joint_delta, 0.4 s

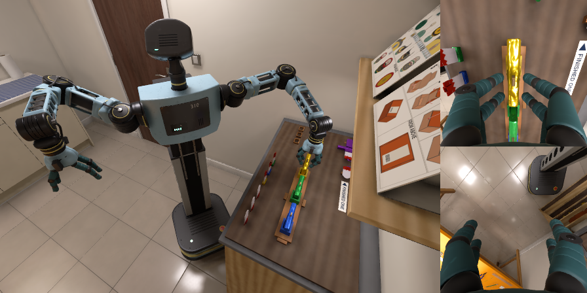R joints 64 135 -49 135 -62 92 98, 224 -429 1196, 0 0 -100, 0 100 0, 112, tips 19 -66 131, 19 66 131, -19 66 131, -19 -66 131. L joints 58 102 -77 107 -89 72 46, 336 510 1003, -1 0 -100, 77 64 0, 29, tips 19 22 130, 19 -23 131, -19 -23 131, -19 22 131. Torso joints 811. Base. Camera 832 -119 1725, -71 26 -66, 37 93 -3

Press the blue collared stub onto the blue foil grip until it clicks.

R500500501499501501500500t500500500i500500500m500500500r500500500 L554512498510508551497511t500505500i500494500m500494500r500506500 B500500500
